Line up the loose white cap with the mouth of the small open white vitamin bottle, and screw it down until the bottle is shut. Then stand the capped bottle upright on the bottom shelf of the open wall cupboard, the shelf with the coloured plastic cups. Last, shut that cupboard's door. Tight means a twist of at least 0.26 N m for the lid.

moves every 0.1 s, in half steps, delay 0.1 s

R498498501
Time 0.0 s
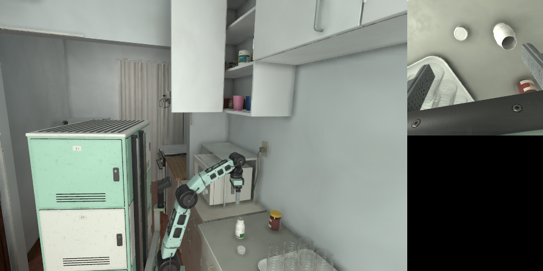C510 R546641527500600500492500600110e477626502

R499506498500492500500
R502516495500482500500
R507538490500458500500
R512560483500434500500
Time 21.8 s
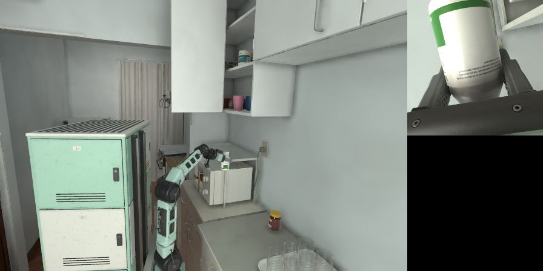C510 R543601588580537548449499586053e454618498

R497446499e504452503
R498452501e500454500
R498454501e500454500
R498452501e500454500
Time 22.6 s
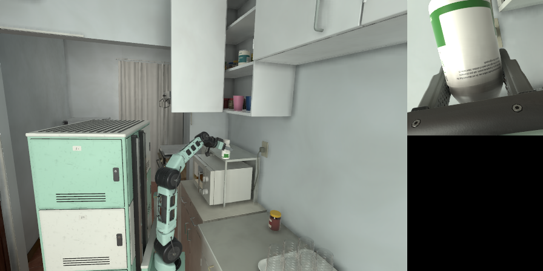C510 R543582588580537548449499586053e454600498

R500452500e501454502
R500454500e500454500
R497454499e500454500
R496454502e500454500
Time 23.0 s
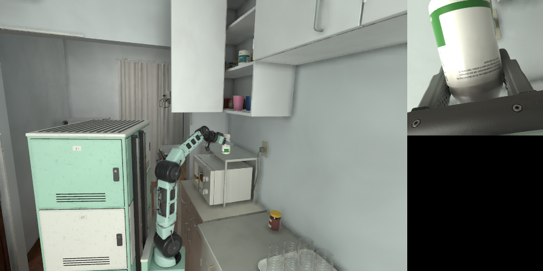C510 R543572588580537548449499586053e454591498

R498452501e501454502
R500452500e501454502
R498456501e500454500
R496454502e499454498
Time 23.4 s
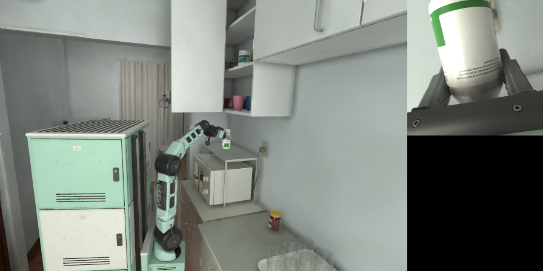C510 R543564588580537548449499586053e454582498

R496456502e499454498
R497460499e496454497
R497470499e494460496
R497482499e496474497
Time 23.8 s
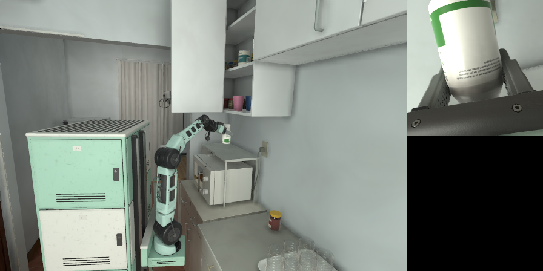C510 R543555588580537548449499586053e454573498

hold
hold
hold
hold
hold
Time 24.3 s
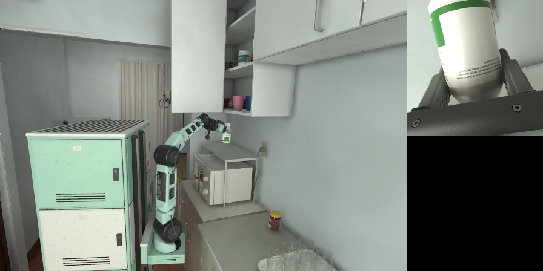C510 R543554588580537548449499586053e453570497

R498492501e501494502
R498482501e501484502
R498470501e501472502
R498460501e501462502
R498450501e504456503
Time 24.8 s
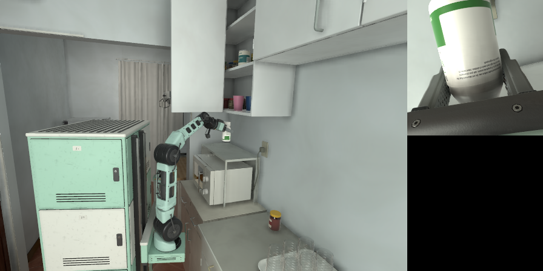C510 R543551588580537548449499586053e453568498

R498440501e506454504
R496446502e504454505
R498452501e501454502
R498454501e500454500
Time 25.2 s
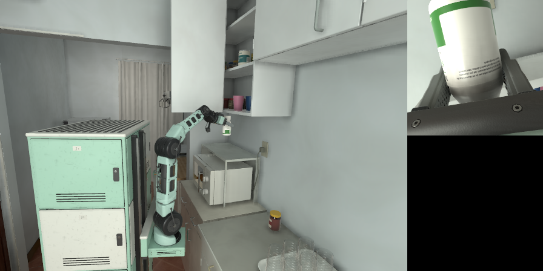C510 R543541588580537548449499586053e454559498

R497452499e500454500
R497454499e500454500
R497456499e500454500
R498454501e501454502
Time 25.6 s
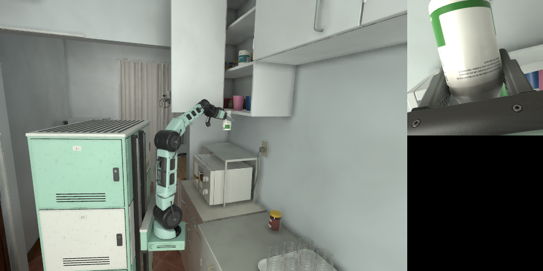C510 R543533588580537548449499586053e454550498

R498454501e500454500
R498452501e501454502
R496456502e500454500
R498454501e500454500
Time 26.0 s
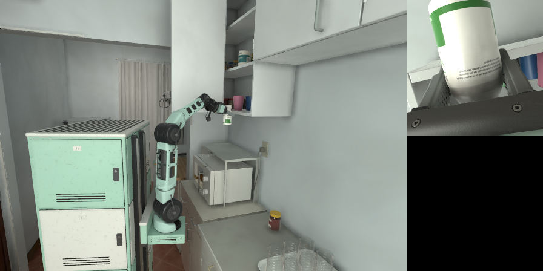C510 R543523588580537548449499586053e454542498

R498454501e500454500
R497450499e501454502
R498454501e500454500
R498454501e501454502
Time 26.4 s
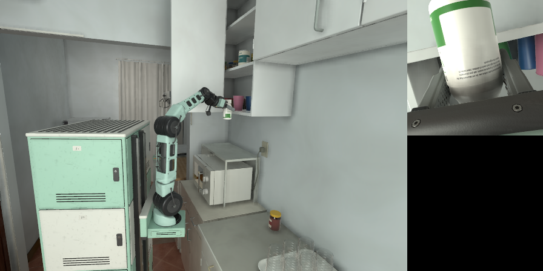C510 R543514588580537548449499586053e454533498

R498456501e500454500
R497454499e500454500
R496458502e499454498
R498464501e496454497
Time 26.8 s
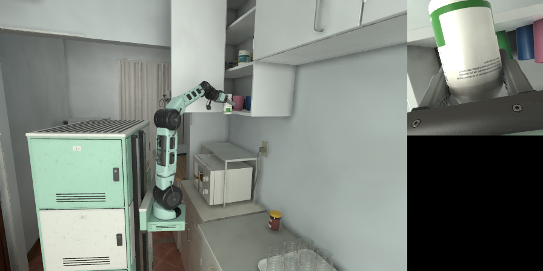C510 R543506588580537548449499586053e454524498

R498476501e496466497
Re497482499
hold
hold
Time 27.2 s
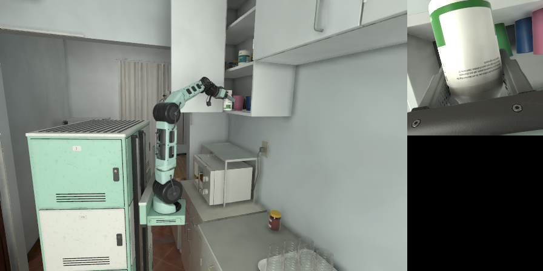C510 R543501588580537548449499586053e453517497

hold
hold
R510496507
R528496513
R558496524
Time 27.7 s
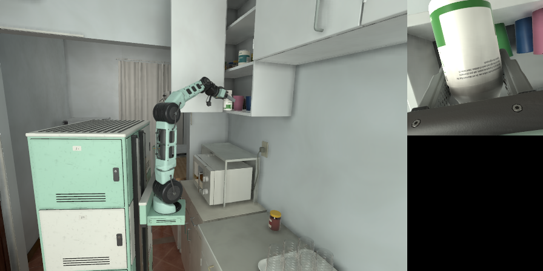C510 R543501589580537548449499586053e454517498

R577494532499500498500
R593494538
R598494540
R595496537500500500500
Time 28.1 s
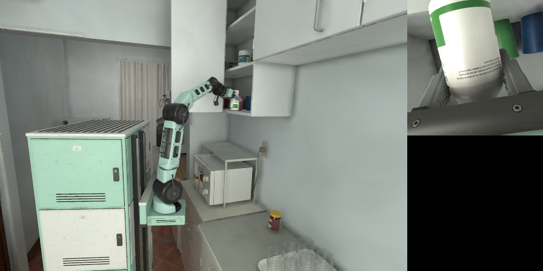C510 R557500594580538547449500586053e465519507

R584500534
R563508526
R543514517
R522518510
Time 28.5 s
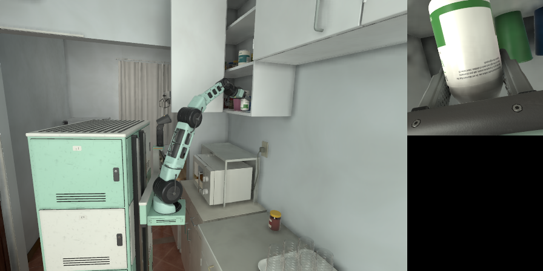C510 R574501601579538547449500586053e481524518

R508516503
R500514500
R497506499
R498506501
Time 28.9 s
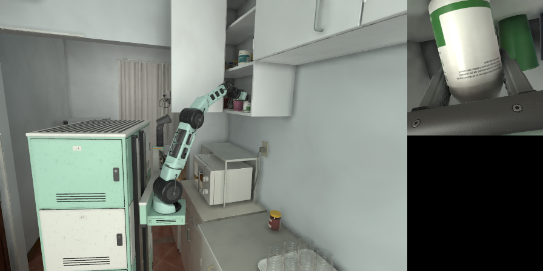C510 R578504602580537547449500586053e482524519

hold
hold
R498498501
hold
hold
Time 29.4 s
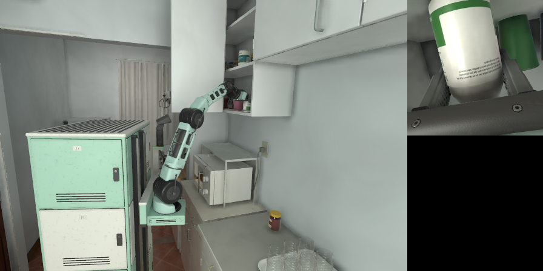C510 R578504602580538547449500586053e482525519

R496498500
hold
R496498500500500500528
hold
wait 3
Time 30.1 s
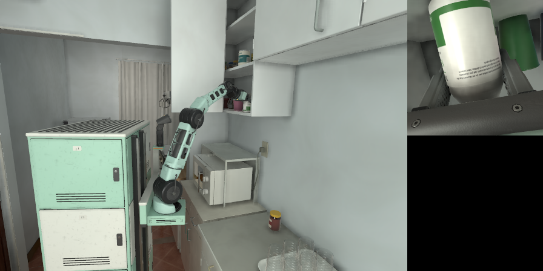C510 R578504602580538547449500586053e482525519

hold
hold
hold
R493500499
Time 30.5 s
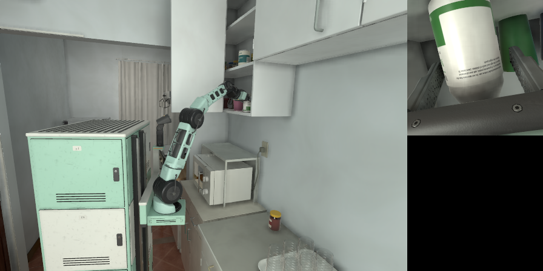C510 R578504602580538547449500586081e482525519

R483498492
R465494481
R437482465
R414474454
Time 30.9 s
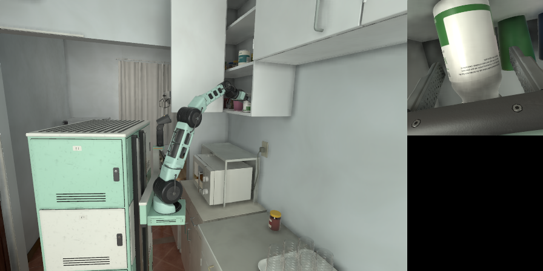C510 R575504600580538547449500586081e479523516

R398466451501500497500
R393466460503498496460
R389466479507492490460
R387466500511488486460
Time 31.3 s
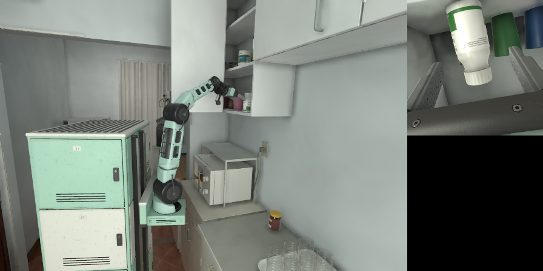C510 R555497591580535549448500586081e464518505

R382466517516486482500
R382466526517486479460
R381466529517484479460
R381466529517484479460
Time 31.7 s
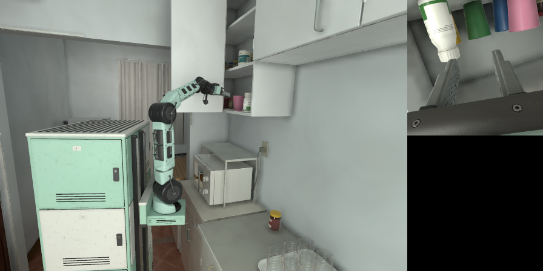C510 R533491594579519559440499580041e449517495

R380464527518484478500
R378466528518484476500
R378466528518484478500e452510474
R378466526517486479500e483506468
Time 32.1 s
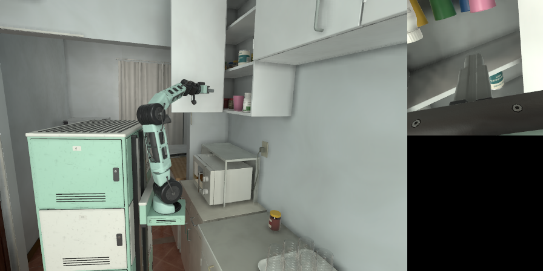C510 R510485599573501568432499573000e437519488

R378468522514488482500e507502468
R379468515509490487500e512500474
R380472508506494493500e505500487
R378472504e510498498
